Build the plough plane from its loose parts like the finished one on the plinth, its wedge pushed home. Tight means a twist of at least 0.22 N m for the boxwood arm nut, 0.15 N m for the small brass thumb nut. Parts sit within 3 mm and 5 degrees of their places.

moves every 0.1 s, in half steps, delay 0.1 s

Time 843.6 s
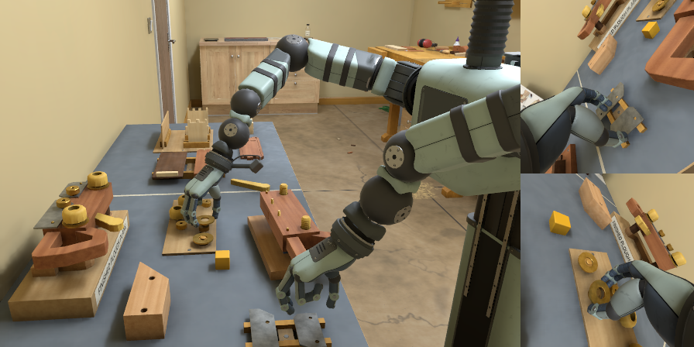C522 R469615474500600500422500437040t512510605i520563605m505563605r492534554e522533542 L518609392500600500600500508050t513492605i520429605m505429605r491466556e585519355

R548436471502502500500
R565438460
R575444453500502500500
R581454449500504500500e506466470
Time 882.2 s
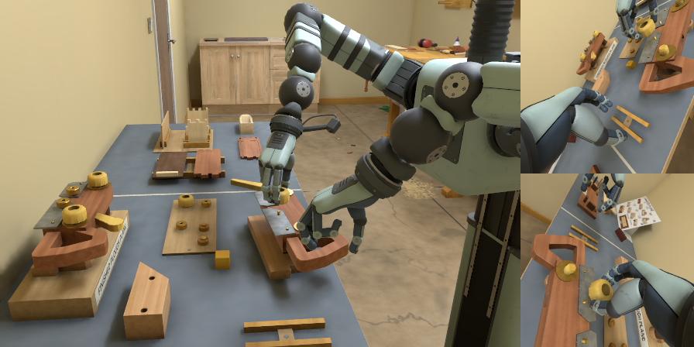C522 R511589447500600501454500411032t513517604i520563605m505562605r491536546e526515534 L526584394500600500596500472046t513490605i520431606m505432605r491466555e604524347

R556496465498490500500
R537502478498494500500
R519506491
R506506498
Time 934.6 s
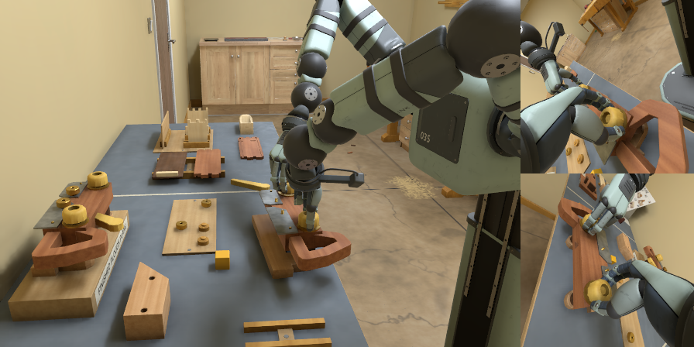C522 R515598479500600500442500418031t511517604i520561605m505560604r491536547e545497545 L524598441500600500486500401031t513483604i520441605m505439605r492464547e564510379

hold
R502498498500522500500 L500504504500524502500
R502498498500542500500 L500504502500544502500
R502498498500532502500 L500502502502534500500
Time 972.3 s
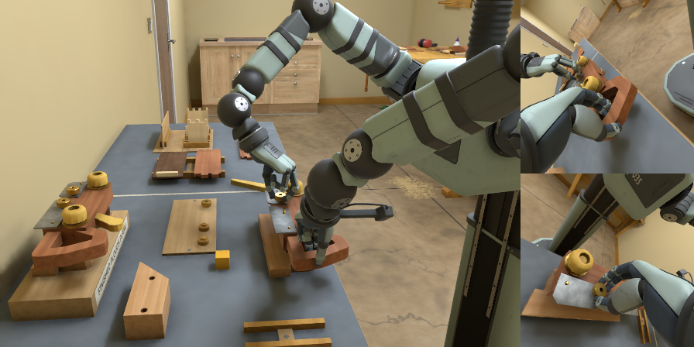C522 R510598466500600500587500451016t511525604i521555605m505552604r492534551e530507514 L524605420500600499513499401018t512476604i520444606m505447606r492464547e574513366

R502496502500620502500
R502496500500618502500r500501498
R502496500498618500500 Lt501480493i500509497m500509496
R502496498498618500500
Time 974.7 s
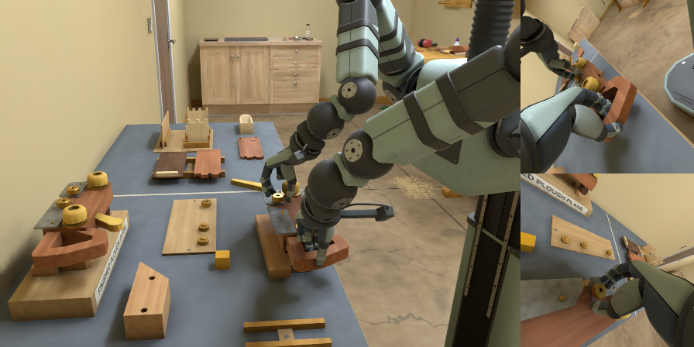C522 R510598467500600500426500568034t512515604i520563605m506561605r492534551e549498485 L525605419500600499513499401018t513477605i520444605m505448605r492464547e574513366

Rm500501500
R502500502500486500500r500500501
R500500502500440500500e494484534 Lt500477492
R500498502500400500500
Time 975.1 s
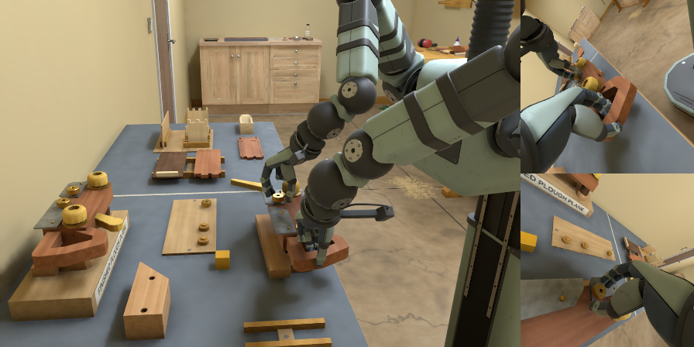C522 R510598467500600500426500567035t512515605i520563605m506562605r492534555e549498486 L525605419500600499513499401018t513477604i520444605m506448605r492464547e574513366

R502498504500386500500
R504498504500388500500
R502498502498398500500
R500498502498408500500
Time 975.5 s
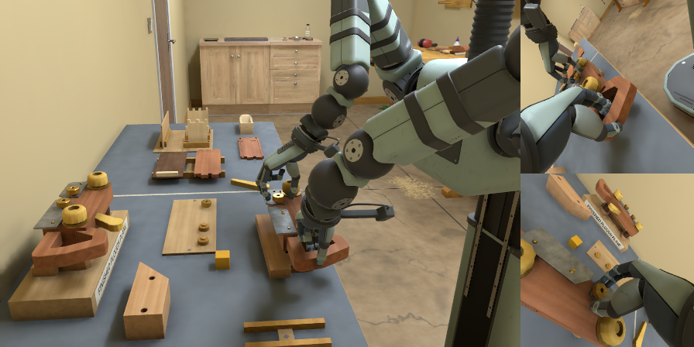C522 R510598467500600500400500492035t512515605i520563605m506563605r492534555e546493503 L525605419500600499514499401018t513476604i520444605m506447605r492464547e574513366

R500500502500410500500e479514607
R502500502502406502500e500504568
R502496498500402502500e499506544
R502496498500394500500
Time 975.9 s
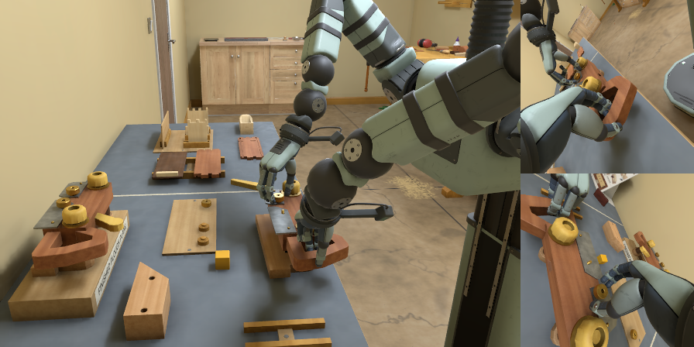C522 R510598467500600500428501431035t512515605i520563605m506563605r492534555e542494526 L524605420500600499513499401018t513476604i520444605m506447605r492464547e574513366

R502498500500384500500
R502498500498380500500
R502500500498380500500
R504500500500380502500
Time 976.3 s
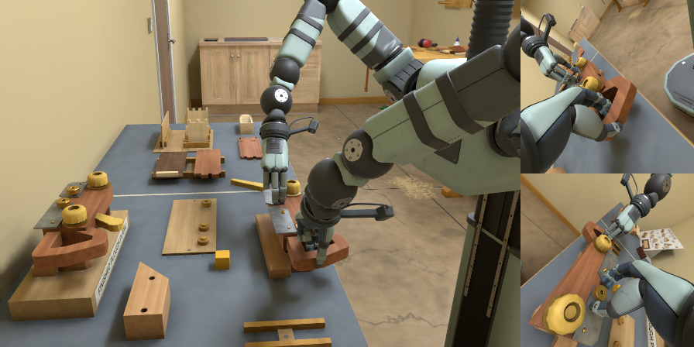C522 R510598467500600500491500400035t512515605i520563605m506563605r492534555e537500532 L525605420500600499513499401018t513476604i520444605m506447605r492464547e574513366

R504500498500378502500
R506500498502378500500
R506500500502380500500
R504500502502382500500
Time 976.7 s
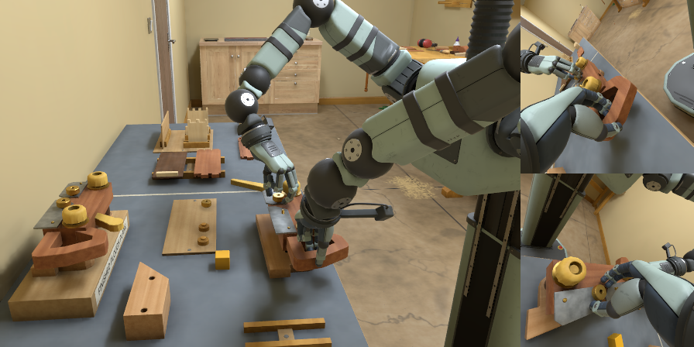C522 R509598466499600500580500440035t512515605i520563605m506563605r492534555e530506516 L524605420500600499513499401018t513476604i520444605m506447605r492464547e574513366

R504500502502384500500t501502500i500499500m500499500
R504500500502394498500t501506500i500495500m500495500
R504498500500412498500i500492500m500492500
R504500502500448500500t500505500i500495500m500495500
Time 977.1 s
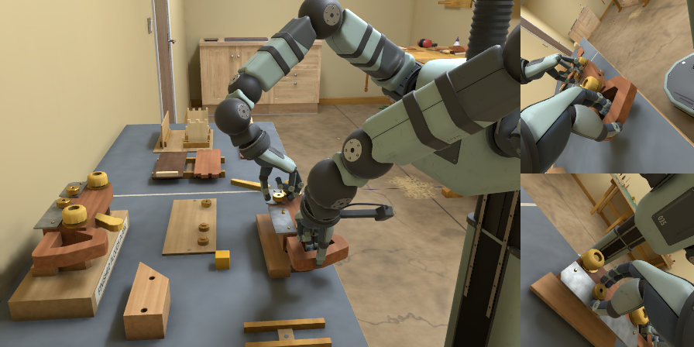C522 R509598466500600500598500521031t513517605i520561605m506561605r492534555e533510493 L525605419500600499513499401018t513476604i520444605m506447605r492464547e574513366

Rt500505500i500495500m500495500
R502498504500498500500t500505500i500496500m500496500
Rt500502500i500499500m500499500
Rt501508498i499496499m500498499r500500499
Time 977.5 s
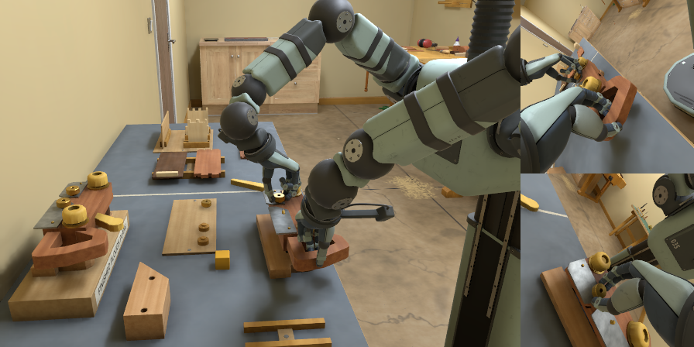C522 R510598466500600500590500543020t512522605i520555606m506554605r492534555e536511487 L525605419500600499513499401018t513476604i520444605m506447605r492464547e574513366

R502500502500506500500t502514495i499493497m499495497r500500497
R502500504500546502500t502516494i499491497m499494497
R502498504500592502500t502517495i498490497m500493498
R502498506498616500500i498489497r500500498
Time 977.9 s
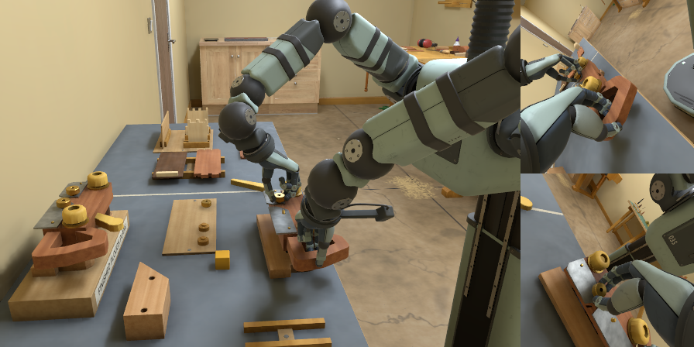C522 R510598466500600500595500531017t512525604i521555605m505552604r492534553e534511490 L525605419500600500513500401018t513476604i520443605m506447605r492464547e574513366

R502496506498620500500r500500498
R502496504500620500500r500500498
R502496502500620500500e507478605
R502496502498620500500t504516495r500501498
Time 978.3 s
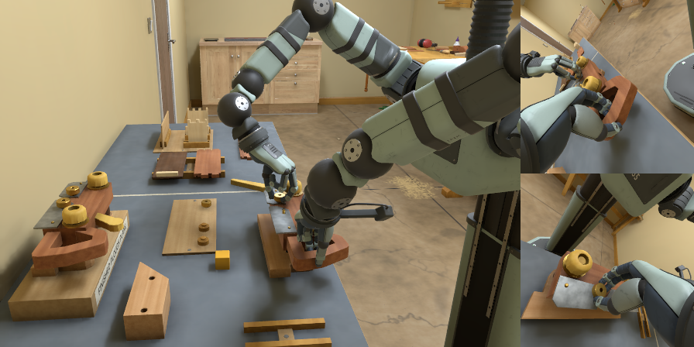C522 R509598466500600500585500447016t511525604i520555605m506552605r492534551e530507514 L524605420500600499513499401018t513476604i520443605m506447605r492464547e574513366

R504496502498620502500
R504496500500618502500
R502496500500618500500t504516495i498491497m499495498r500501498
R502496498500620500500
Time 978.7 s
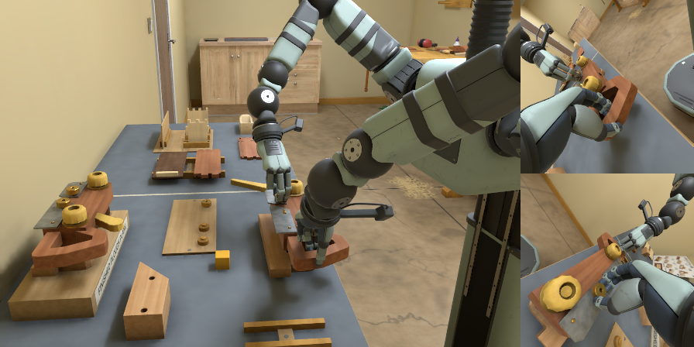C522 R510598467500600501511501401016t511524604i520554605m506552605r492535549e536501531 L525605420500600499513499401018t513476604i520444605m506447605r492464547e574513366

R502496498500618500500e528468468
R502496498500608502500e513482459
R500496498500596502500t505517494r500501500e499494446
R500496496498590502500e503490414
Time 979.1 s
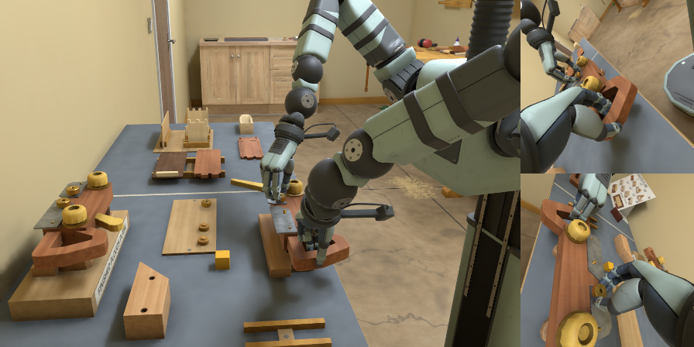C522 R510598467501600501432501426016t511524604i520554605m505551605r492535547e541495528 L525605420500600499513499401018t513476605i520444605m506447605r492464547e574513366

R500496496500590502500e519488383
R502498496500592502500e526496377
R500496496500600500500
R500498498500610500500t505516495
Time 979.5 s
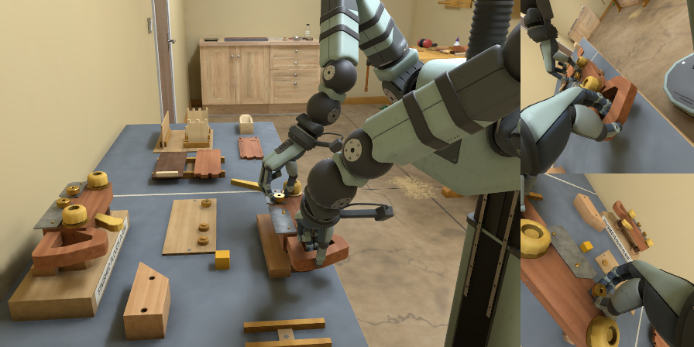C522 R509598467500600500401500485016t512524604i520555605m505551605r491536547e544493507 L525605419500600499513499401018t513476605i520444605m506447605r492464547e574513366

R500498498502610502500t502508498i499495499m500498499
R502496500502596500500t499500500i500499500m500501500
R502498500500566500500t499499500i500501500
R502498502500530500500
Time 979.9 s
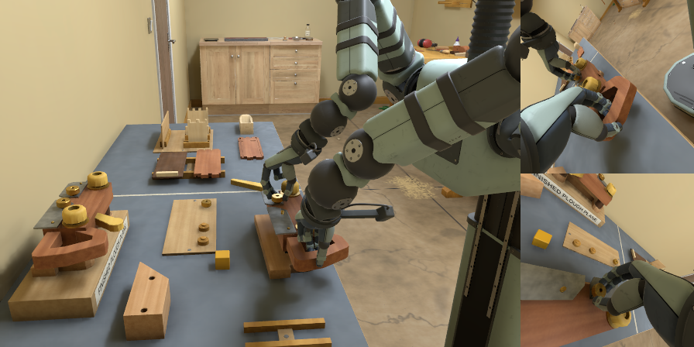C522 R509598467500600500418500557018t512523604i520556605m505552605r492536547e548498488 L525605419500600500514500401018t513476605i520443605m506447605r492464547e574513366

R504498502t501500500i500501500m500501500
Rt501499500i500502500
Rt502495500i500506500m500506500r500500501
Rt502493500i500507500m500509500r500499504
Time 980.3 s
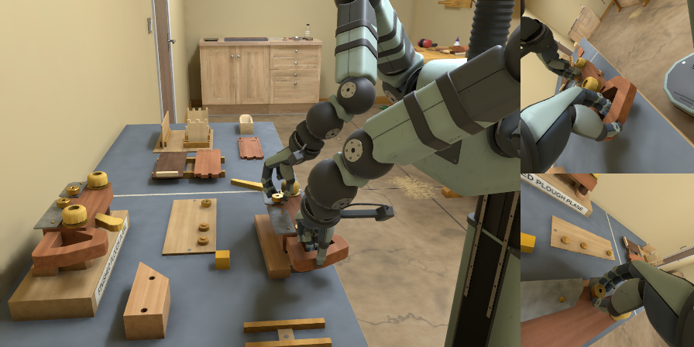C522 R509598467500600500426500568021t511522604i520557605m505554605r492536547e548499486 L525605419500600499514499401018t513476605i520444605m506447605r492464547e574513366

Rt501495500i500505500r500499504
Ri500501500r500499504
Rr500499504
Rm501500500r500499504
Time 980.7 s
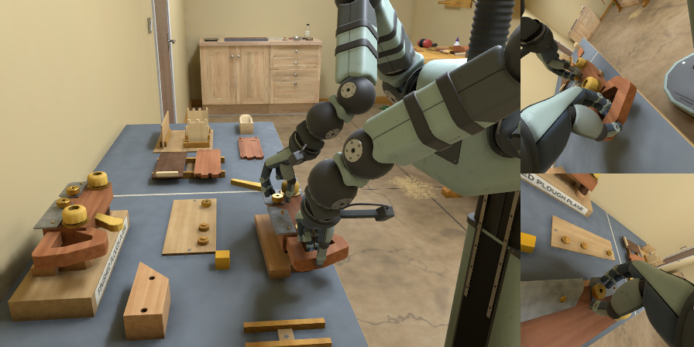C522 R509598467500600500426500568034t512516604i520563605m505562605r492535551e548499485 L525605419500600499514500401018t513476605i520444605m506447605r492464547e574513366

Rr500499503
R502500502500470500500e493494518
R502500502500424500500
R502498504500396500500
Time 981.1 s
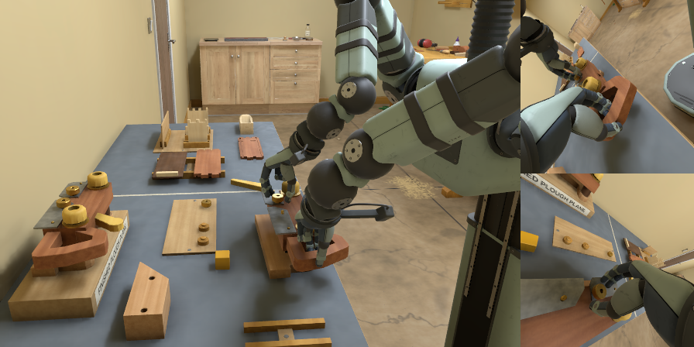C522 R509598466500600500421500561034t512515604i520563605m506563605r492534555e548498487 L525605419500600500513500401018t513476605i520443605m506447605r492464547e574513366

R502498504500388500500
R502498502498392500500
R502498502498402500500
R502498502500410500500e473510615
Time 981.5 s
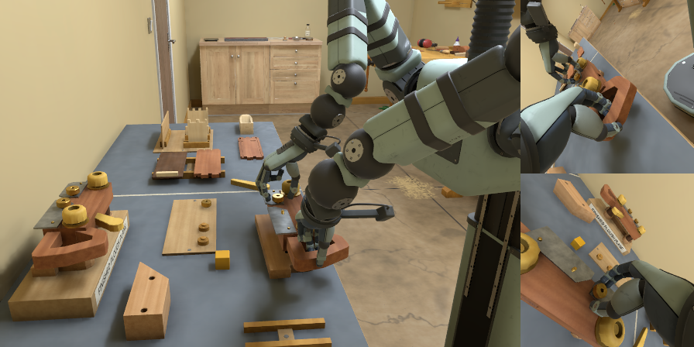C522 R509598467500600500401500486034t512515604i520563605m506563605r492534555e544493506 L525605419500600499514499401018t513476605i520444605m506447605r492464547e574513366

R500500502500412502500e493504586
R502498500500408502500e502502556
R502496500500402500500e491514554
R502496500500392500500
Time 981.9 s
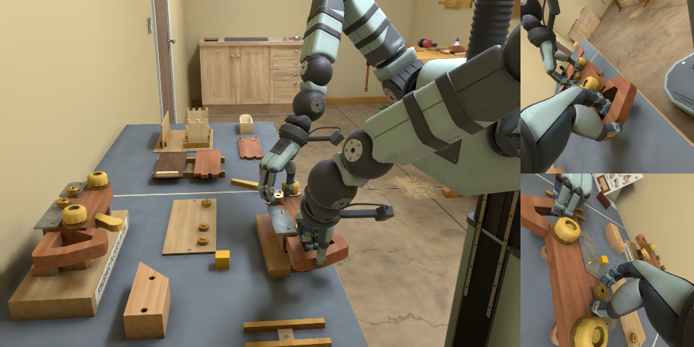C522 R509598467500600500431500428034t512515604i520563605m506563605r492534555e542494525 L525605419500600499514499401018t513476605i520444605m506447605r492464547e574513366

R500500500500386500500
R500500500500384500500
R502498500498396500500t500503500i500496500m500497500
R504498500498416500500t500507500i500494500m500493500
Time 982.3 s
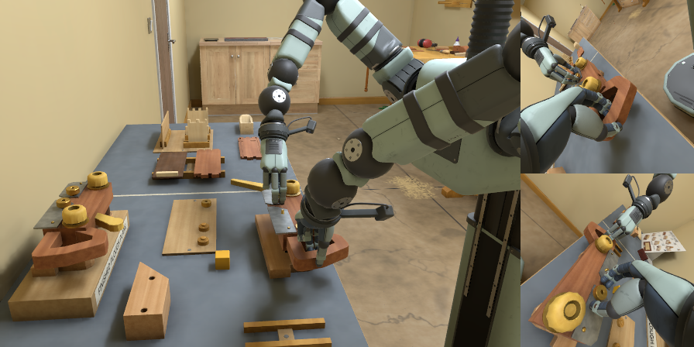C522 R509598467500600501505501400034t512515604i520563605m506563605r492534555e536500531 L525605420500600499514499401018t513476605i520444605m506447605r492464547e574513366

R506500500500446500500t500510500i500494500m500495500
R506500500500476500500t500504500i500494500m500495500
Rt500499500i500499500m499500500
Rt501504499i499498499m500498499r500500499
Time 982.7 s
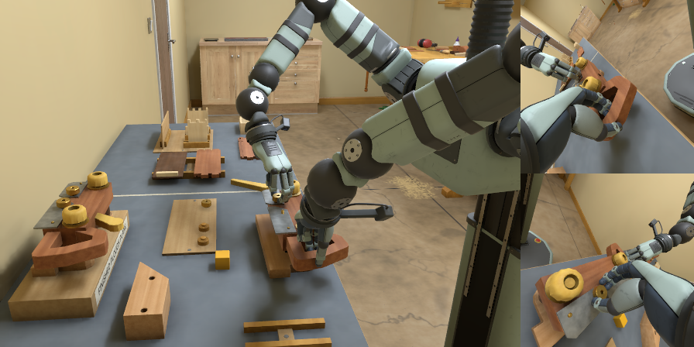C522 R509598467500600500547500412022t512521605i520556606m506557605r492534555e533504526 L524605420500600499513499401018t513476605i520444605m506447605r492464547e574513366

Rt501510497i499496498m500496498r500500498
Rt502516496i499493498m500493498r500500497
R502498500
R500498500t502522492i499491497m499491496r500500498
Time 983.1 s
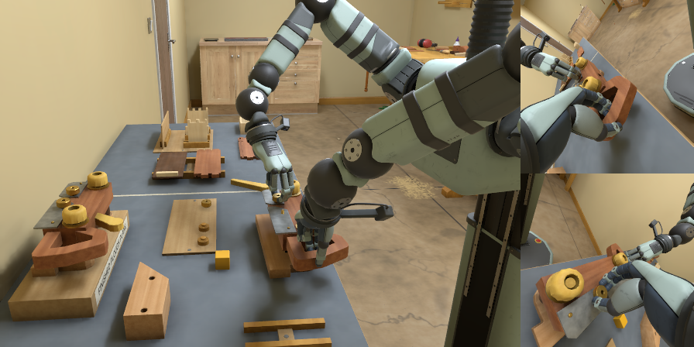C522 R509598467500600500547499412018t513523604i520553605m505554604r492534553e533504526 L524605420500600499513499401018t513476605i520444605m506447605r492464547e574513366

R498500500500510502500t502525490i498489496m499490495r500500498
R498500500500550502500t502526490m499489495r500500498
R500498502500594500500t502527489i498487496m500487495r500500498
R500498502500616500500r500500498
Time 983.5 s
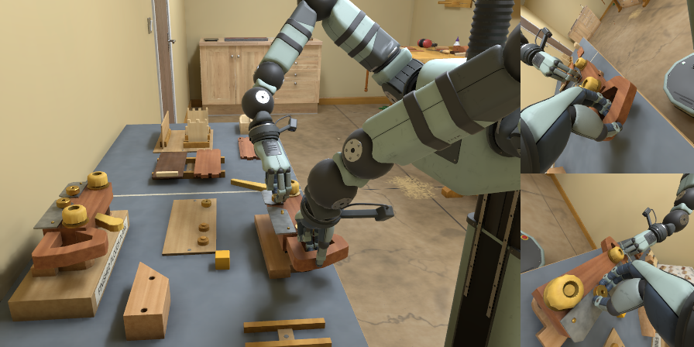C522 R509598466500600500523500403017t513524604i519553605m504554604r492534551e534503528 L525605419500600499513499401018t513476605i520443605m506447605r492464547e574513366

R502500502500616500500t503524491i499488496m500488496r500501498
R502500502500600500500t504526489i498487495m499486494r500501498
R500498502500580500500 Lt499477491i500510497m499511495
R500498502500546500500r500501499
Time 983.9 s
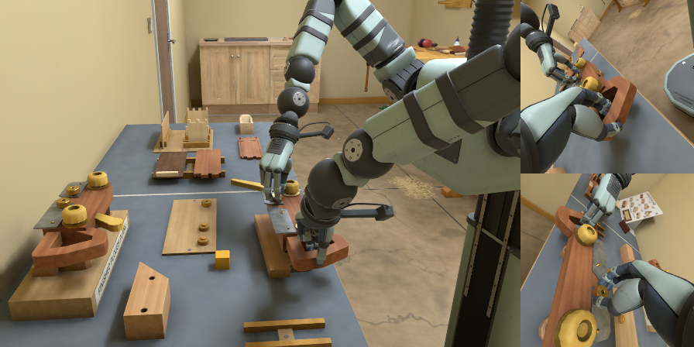C522 R509598467500600500447500415016t511525604i520553605m505555605r492535548e540496529 L525605420500600499514500401018t513476605i520443605m506447605r492464547e574513366

R500498502500516502500t504519494i498490497m500490496r500501499
Rt504518494i498491497
R500498504500500500500r500501499
R500500502500504500500t504523492i498488496m500488495
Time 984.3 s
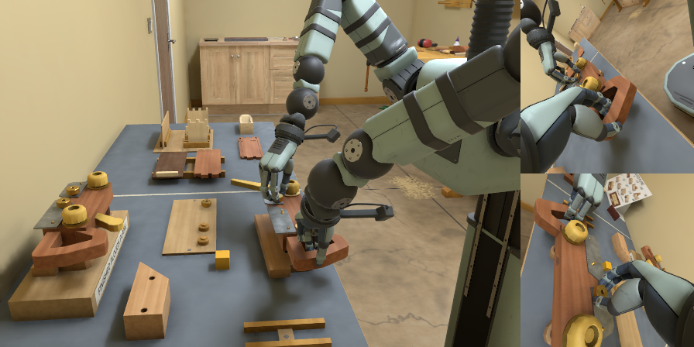C522 R509598467499600500436500423017t512524604i520553605m505554605r492536547e542493525 L525605420500600499514500401018t513476604i521443605m505447605r492464547e574513366

R498500504500524500500t504525490i498487495m500487494
R498498506500540500500t504527489i497486495
R498498504500530500500m499487494
R500498504500512500500
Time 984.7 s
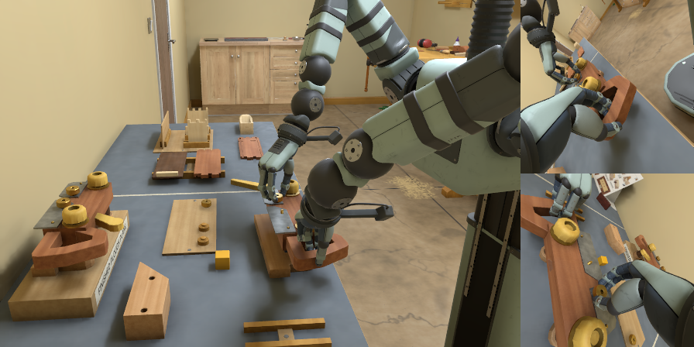C522 R509598467500600500424500436017t513524604i520553605m506554605r492537547e544492520 L525605420500600500514500401018t513475604i521442605m505446605r492464547e574513366

hold
hold
R500500504500524500500
R500500504500544500500
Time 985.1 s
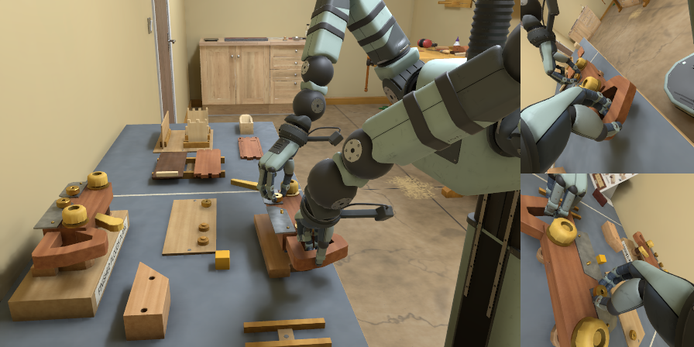C522 R508598467500600499421500439016t513524604i519553605m504554605r492537547e545491519 L524605420500600500514500401018t513475604i521442605m505446606r492464547e574513366

R500498502502534500500
hold
Lt499479492i498513497
hold
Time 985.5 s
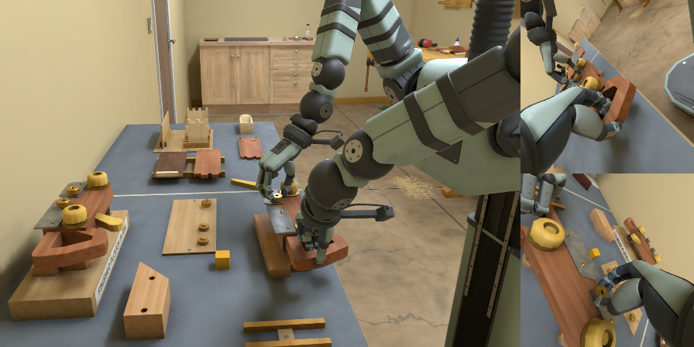C522 R508598467500600500411500455016t512524604i519553605m504554605r492537547e548489510 L525605420500600500514500401018t513475604i521442605m505446606r492464547e574513366

R500500506500504500500
R502500506500524500500
R502500504500540500500
R502500504502532500500
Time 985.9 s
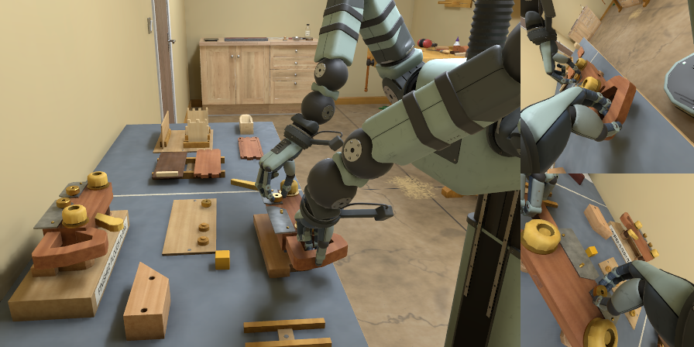C522 R508598467500600499406500466016t512524604i519553605m504554605r492537547e549489507 L524605420500600500514500401018t513475604i520442606m505446606r492464547e574513366

hold
R500500506500504500500
hold
R500500506500504500500
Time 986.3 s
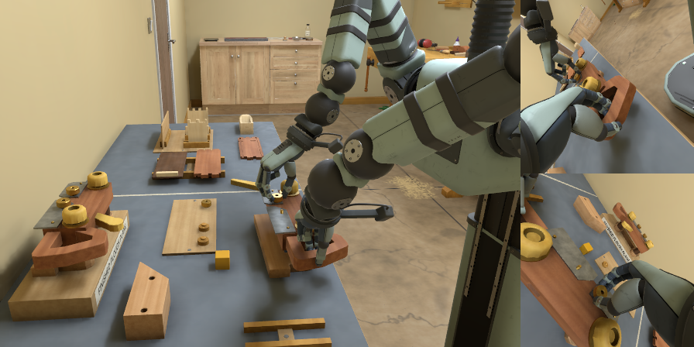C522 R508598467500600499403499475016t512524604i519553605m504554605r492537547e552489501 L525605420500600500514500401018t513475604i520442606m505446606r492464547e574513366

R500500506502524500500
R500500506502542500500
R502500504500532500500
hold
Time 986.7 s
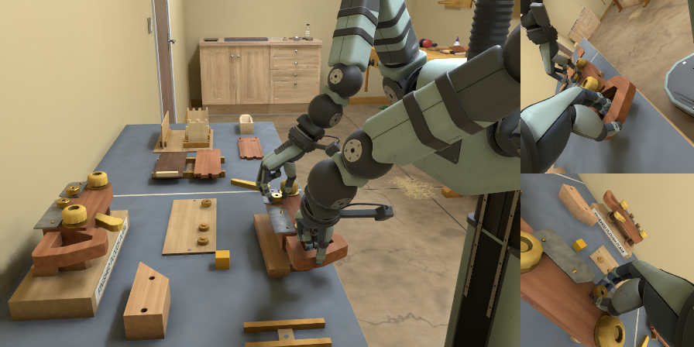C522 R508598467499600500400499493016t510524604i519553605m505554605r492537547e554489495 L524605420500600500513500401018t513475604i520442606m505446606r492464547e574513366

hold
R499500508
R499500508502504500500e492504503
R500500506502518498500e488508499
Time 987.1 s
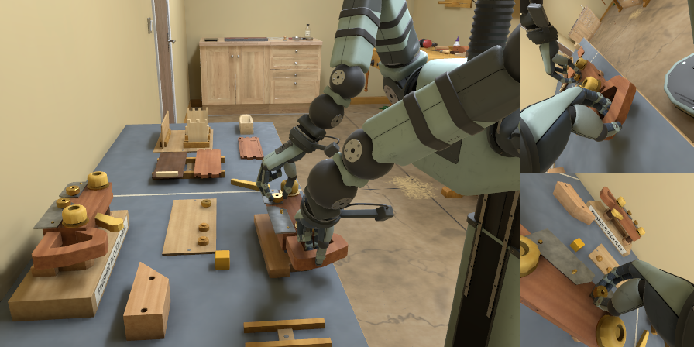C522 R508598466499600499400499495016t510524604i519552605m505554605r492537547e555489494 L524605420500600500513500401018t513475604i520442606m505446606r492464547e574513366

R500500506500530498500e486512493
R502500506500522500500
Rt509527489
hold
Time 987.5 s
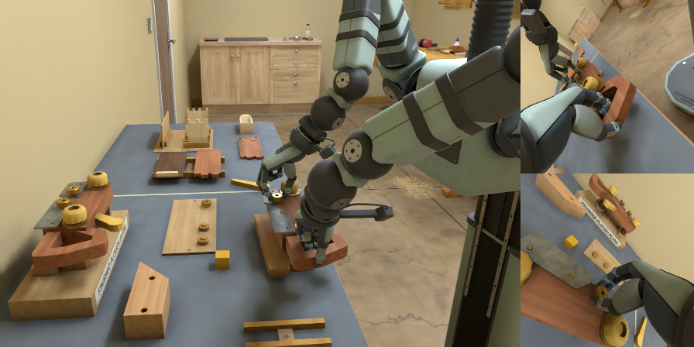C522 R508598466499600499400499509016t508524604i519552605m505554605r492537547e553491493 L524605420500600500513500401018t513475604i520442606m505446606r492464547e574513366

hold
R499500508502518500500e495506490
R499500508502530500500t511527489e489512485
R500500506500524500500e489510491
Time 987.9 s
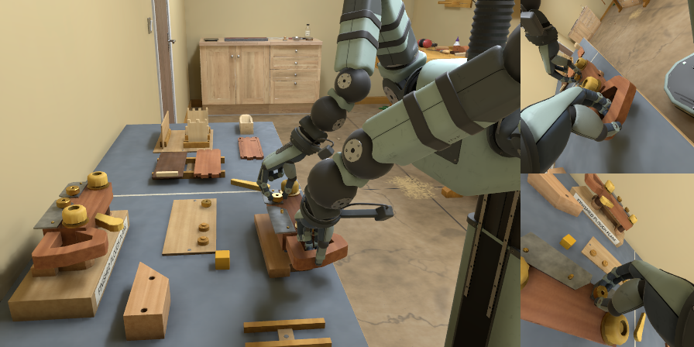C522 R508598467499600500401499516016t509524604i519552605m505554604r492537547e553491492 L524605420500600500513500401018t513475604i520442606m505446606r492464547e574513366

Lt498480492
R502500506
hold
Rt509521493i498490497m500490496
Rt503507498i499497499m500496499
R500500506502500498500t500499500i500501500m500501500
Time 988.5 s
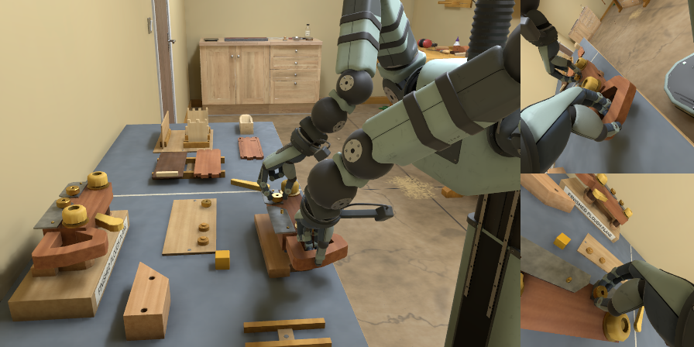C522 R508598467499600499403499523016t509524604i520552605m505554605r492537547e552492491 L524605420500600500514500401018t513475604i520442606m505446606r492464547e574513366

hold
R502500504t500501500i500501500
R504500502500498500500t500501500i500501500m500502500
Rt500499499i500503500m500504500
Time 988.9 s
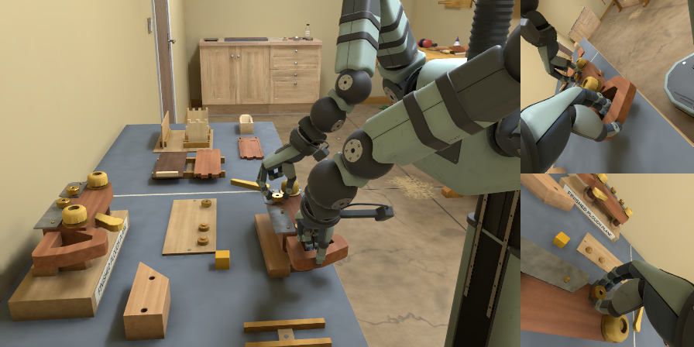C522 R508598467500600500403500523021t509520604i520554605m505554604r492537547e552492491 L525605420500600500514500401018t513475604i520442606m505446605r492464547e574513366

R502498502t501495500i500507500m500507501r500499502
Rt503492500i500509500m500508501r500498505
R502490502498498500500t503495500r500498506
R502482502t502500500i500501500m500501500r500498505
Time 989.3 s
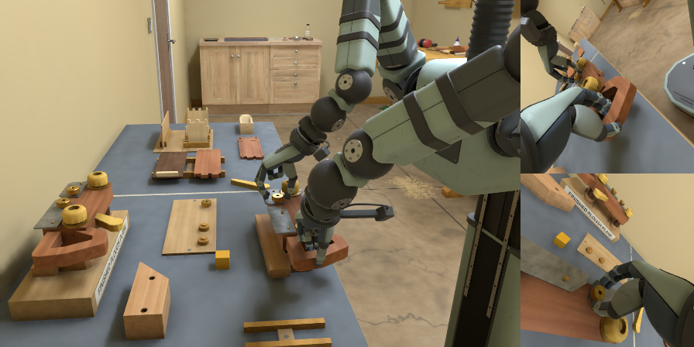C522 R508598467499600500402499522032t510516604i520560605m505561605r492535549e552492491 L525605419500600500514500401018t512476604i520443606m505447605r492464547e574513366

R496472508500492500500t501500500i500501500m500501500r500499504
R485464517500482500500i500501500
R466470532500464500500r500500502
R449482545500446500500
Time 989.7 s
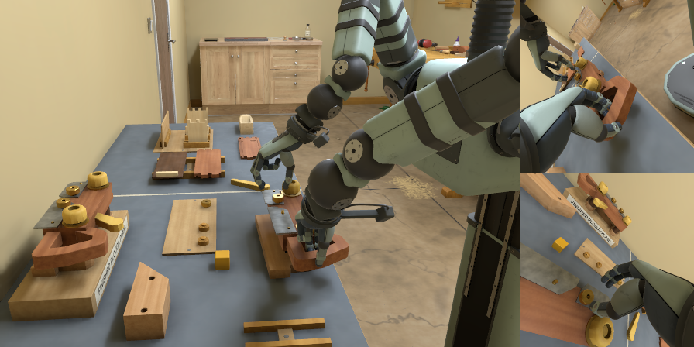C522 R507593468500600500401500515036t512515604i520563605m505563605r492534554e554489498 L525605419500600500514500401018t512476604i520443606m505447605r492464547e574513366

R436500556500434500500
R430512562500428500500e458524620
R428522564500426500500e461538608
R428524562500424502500
